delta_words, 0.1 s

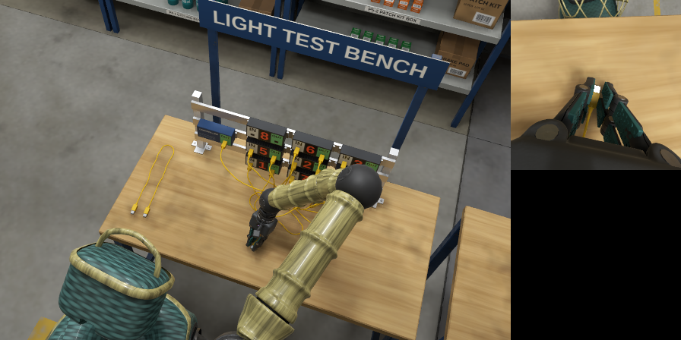R 53 1736 797, -22 95 -23, -75 -2 66, 16. Base. Camera 2591, 3 84 54, 100 -3 0

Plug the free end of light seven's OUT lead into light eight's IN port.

R left 3 up 26 near 1 tipnear 1 cw 7 tipleft 2 close 1 B500500500
